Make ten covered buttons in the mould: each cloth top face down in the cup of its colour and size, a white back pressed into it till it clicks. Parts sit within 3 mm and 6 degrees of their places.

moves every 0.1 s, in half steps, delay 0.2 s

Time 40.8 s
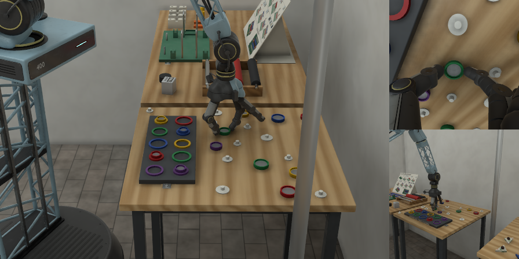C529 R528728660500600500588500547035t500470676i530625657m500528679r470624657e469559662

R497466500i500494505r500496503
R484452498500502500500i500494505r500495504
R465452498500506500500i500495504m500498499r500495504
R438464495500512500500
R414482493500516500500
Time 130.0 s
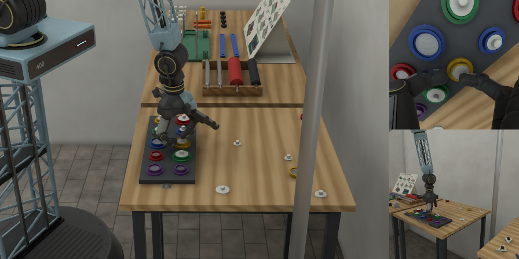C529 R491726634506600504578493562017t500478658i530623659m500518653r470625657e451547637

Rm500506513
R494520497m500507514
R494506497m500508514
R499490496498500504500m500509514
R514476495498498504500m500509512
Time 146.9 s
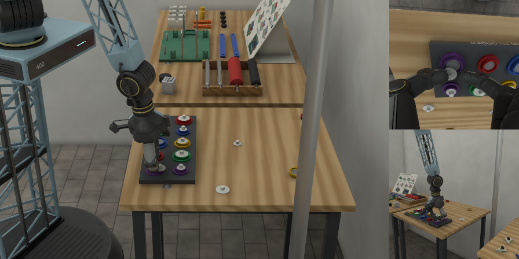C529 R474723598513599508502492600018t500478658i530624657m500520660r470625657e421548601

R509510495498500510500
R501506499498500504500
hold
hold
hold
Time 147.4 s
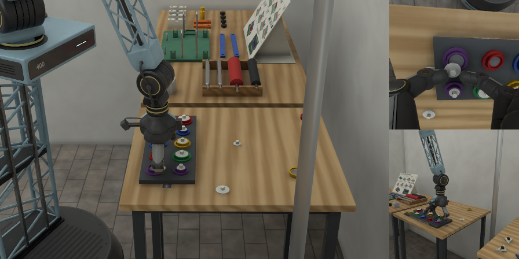C529 R477724597500600506503494600018t500478658i530624657m500520660r470625657e430550606

R499506499t500503500m500498500
R499512499t500506500m500495500
Rt500506500m500495500
Rt500505500m500494500
R500500500t500503500m500495500
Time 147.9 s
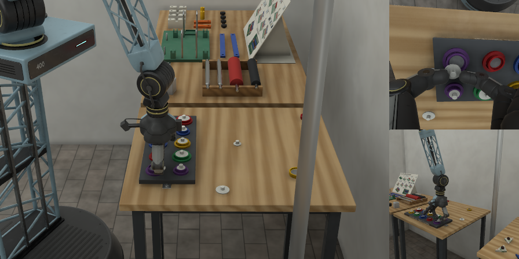C529 R477725597500600506503494600012t500481658i530624657m500517660r470625657e431551606

Rt500499499i500499501m500498498r500498501
Ri500496503r500495504
R500500500i500494505r500494505
R499494501t500501499i500494505m500498499
R494488503i500496504m500498500r500496504
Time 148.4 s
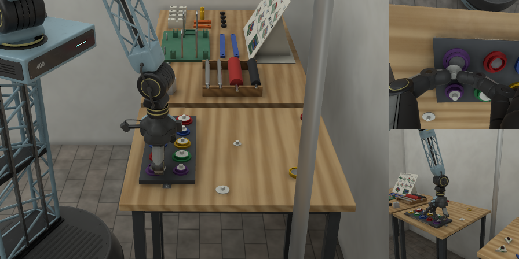C529 R477725597500600506503494600008t500483658i530623658m500514660r470623658e431551606

R486490505i500497503r500497503
R479496509r500497502
R481500509i500501499r500499500
R489500505
R494500503r500499500
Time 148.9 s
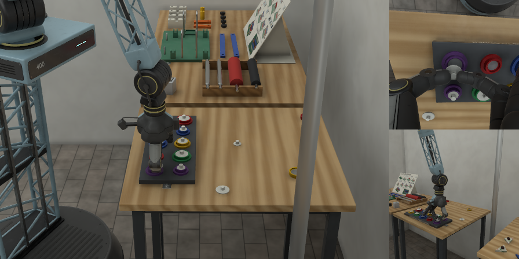C529 R474724598500600506503494600008t500482657i530617664m500514660r470617664e429549606

Ri500500499r500499501
Ri500498501
Ri500497502
hold
R500502500
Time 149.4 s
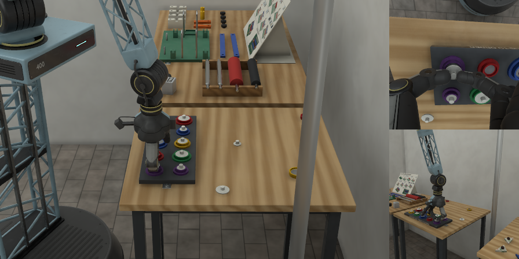C529 R473724599500600506503494600008t500482657i530617663m500514660r470616664e429548607

R499506499
R499510499
R500510500
hold
hold
hold
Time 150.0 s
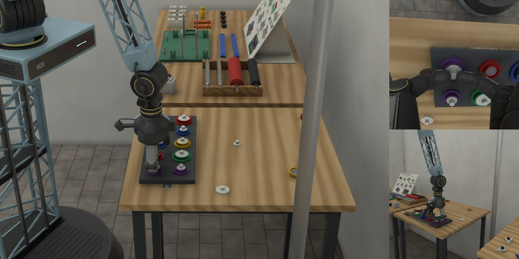C529 R473726598500600506503494600008t500482657i530615664m500514660r470615664e430549606

Rt500501500m500499500
R500498500t500500501m500499500
Rt500499500m500501500
hold
Rt500498499m500502499
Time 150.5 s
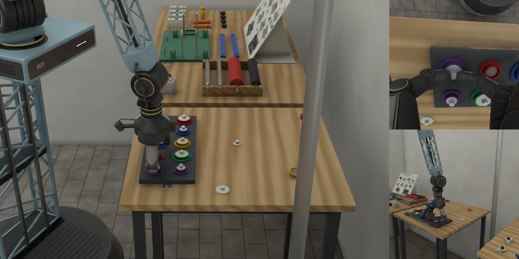C529 R473725599500600506503494600009t500482658i530615664m500514660r470615664e430549606

Rm500502500
R500492497t500496500i500501500m500504500r500501500
R499486493t500497500i500505496m500504500r500505496
R499486487i500506495r500506495
R501492483i500505495m500502500r500505495
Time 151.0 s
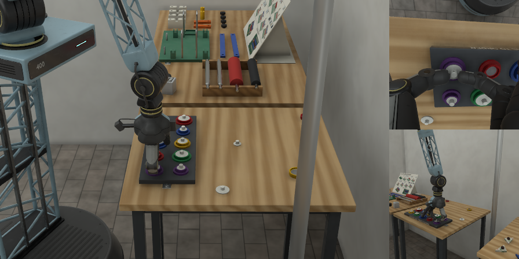C529 R473725598500600506503494600013t500480657i530616664m500517660r470616664e430549606

R501498480i500505496r500507494
R499502482
R500510489t500500501i500505496
R500518497i500505496
R500526500
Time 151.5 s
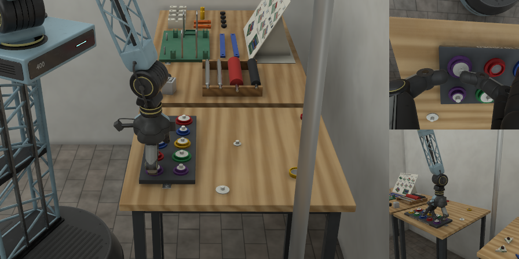C529 R473723594500600506503494600019t500478657i530621661m500520660r470622659e427549604

R499534501
R499532501m500504505r500501499
Rm500506509
Rm500508512
Rm500509514
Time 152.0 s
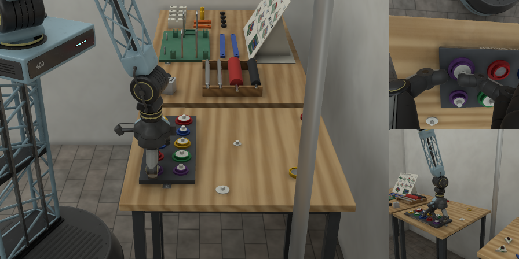C529 R473726594500600507503493600014t500478658i530624657m500515651r470624658e428551602

R497518497m500511515r500502498
R497504497m500512517
R500488497m500514517
R513474496m500515515
R531466495m500514510
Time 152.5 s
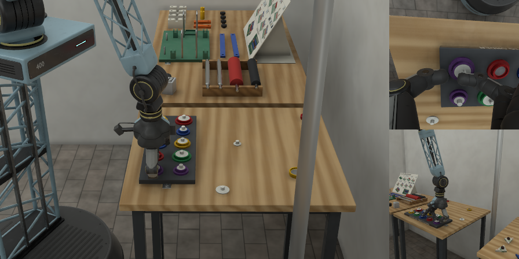C529 R473725594501600507503493600015t500478658i530624657m500516656r470623659e427551602

R558474486m500510504
R580488477m500495494
R597500469m500491491e544532500
R609500466m500491492e551540499
R614500467e550546494
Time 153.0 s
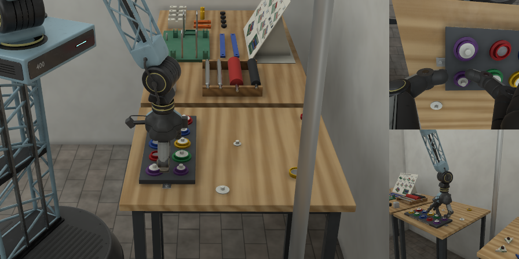C529 R486719590500600507503493600026t500478658i530624657m500527667r470623659e430552604

R611502466m500498498e547550491
R600516469e548556490
R588528474e548560490
R564540481e540558490
R541544486e531550492
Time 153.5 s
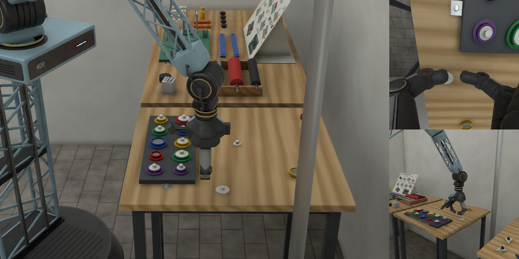C529 R513721582499600507503493600019t500478658i530624657m500520660r470623659e443566601

R519540493e521536494
R506532497e514522495
R500520500e506510497
R500508500e501504499
hold
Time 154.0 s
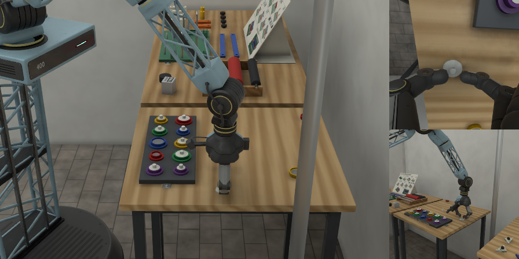C529 R521730579500600507503493600019t500478658i530624657m500520660r470623659e449574600

hold
R497506500t500501500m500498500r500502498
R496510498t500504500m500495500
R497508500m500495500
Rt500505500m500495500
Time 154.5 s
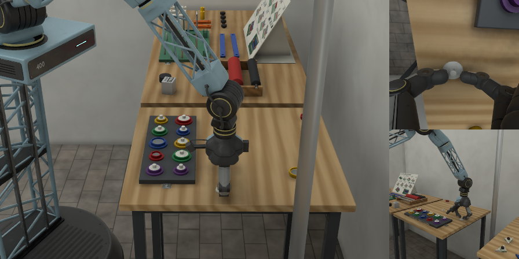C529 R521731579500600506503494600018t500478658i530624657m500520660r470623659e449575600

R499502501t500504500m500495500
Rt500504500m500495500
Rt500499499m500499499
Rt500499499i500497502m500498498r500501499
Ri500496504r500499500
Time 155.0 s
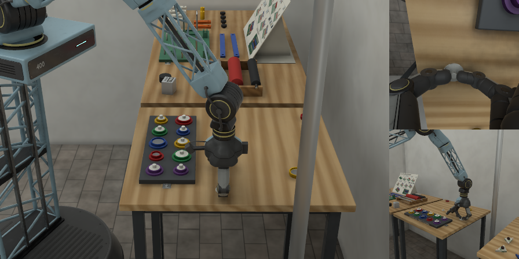C529 R521732579500600506503494600007t500483658i530624657m500514661r470622660e449576599

R500498500t500501500i500494505r500499501
R500482500t500501500i500494504
R498466504
R488452514500498500500
R474448530500492500500i500499501r500499500
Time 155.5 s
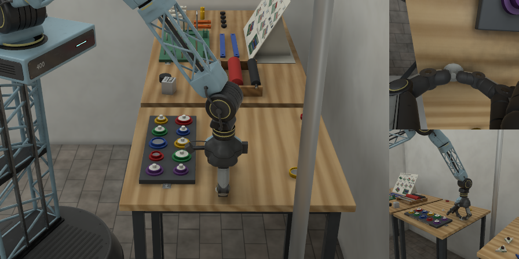C529 R521731579500600506503494600008t500482658i530618662m500513660r470619662e448575599

R456454555500486500500
R440464576500480500500
R425480593500476500500m500498500r500497502
R418492602500472500500
R412500608501472501500
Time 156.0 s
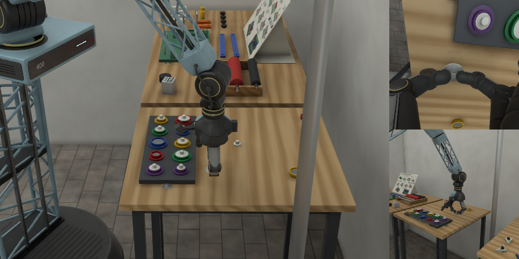C529 R511720592500600506492494600008t500482658i530615664m500513660r470618662e440558607

R412500611500472503500
R412500611500472503500
R413500606501472501500
R421500597501474501500
R432500583501478501500
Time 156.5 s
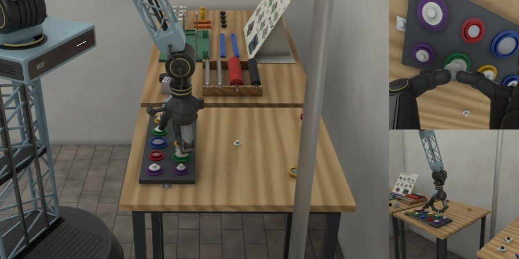C529 R490719617499600505470495595008t500482658i530615664m500513660r470616664e438547617

R450504564501484501500
R466510540501490501500
R482520519
R496528507501498501500
R501520501
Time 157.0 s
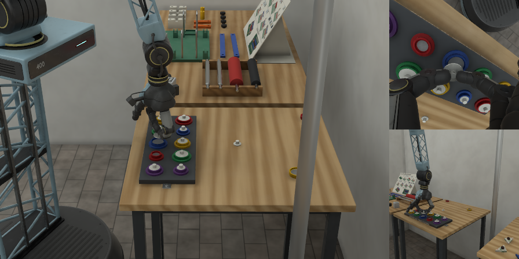C529 R475720636498600504454495588008t500482658i530615664m500513660r470616664e439541628

hold
R499500499
hold
hold
R499502499
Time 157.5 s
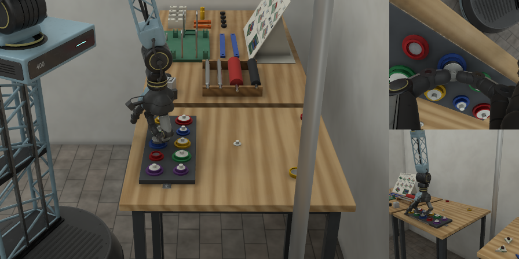C529 R474724637497600505453494588008t500482658i530615664m500513660r470616664e442544628

R499506499
R499510499
R500510500
hold
hold
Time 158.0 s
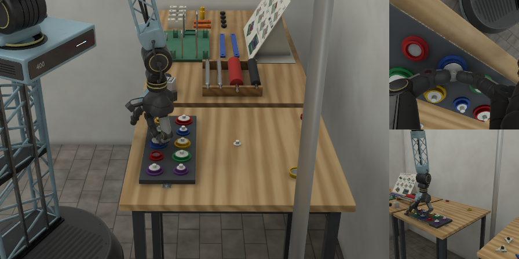C529 R474725637497600505453494588008t500482658i530615664m500513660r470616664e444545627

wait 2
Rm500499500
R500498500t500499500m500501500
hold
Rt500498500m500501500
Rt500498500m500501500
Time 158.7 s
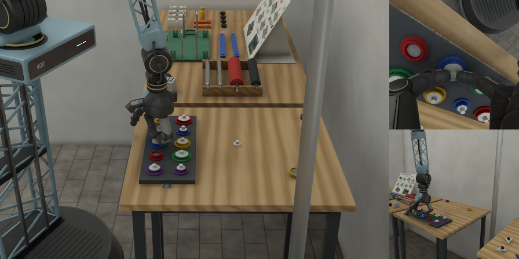C529 R474726637497600505453494588009t500482658i530615664m500514661r470616664e444545627

R500492497t500496500m500503500
R502486493t500496500i500504497m500506500r500504497
R507486487t500498500i500507495r500506495
R510492482i500507494r500507494
R510498482i500505496r500506496
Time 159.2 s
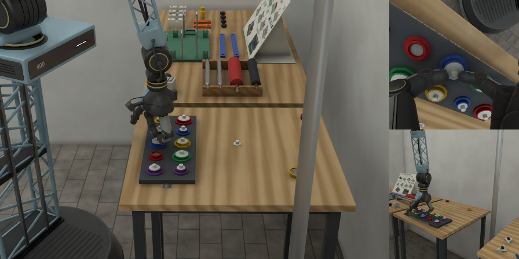C529 R474724636497600505453494588017t500478658i530617663m500518661r470617663e442544627

R509502483i500503497
R506510492
R503518497
R499526501
R499534501
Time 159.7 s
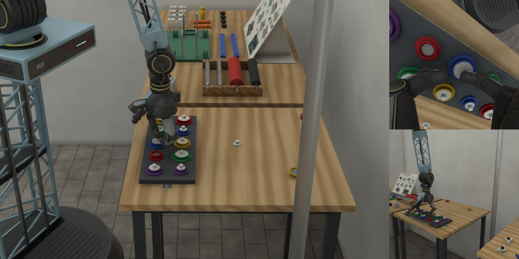C529 R476724632497600505453494588018t500478658i530624657m500519659r470624657e441545623

R500530500m500504505r500501499
R500524497m500505509
Rm500507512
Rm500508513
R502518496m500509515
